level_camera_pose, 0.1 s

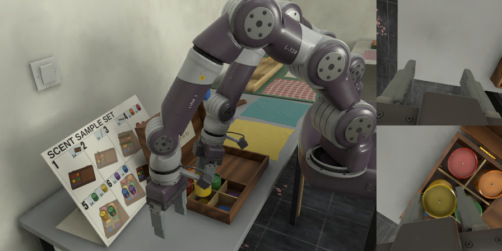R 8 549 746, -26 96 -7, -24 0 97, 51. L -72 517 547, -1 100 0, 51 0 86, 73. Base. Camera 650, -3 45 89, 100 6 0
R502637436474596493476500597051 L482629387499600500551500586073 B500500500

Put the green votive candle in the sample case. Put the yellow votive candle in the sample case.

R502639437474596493476500597041
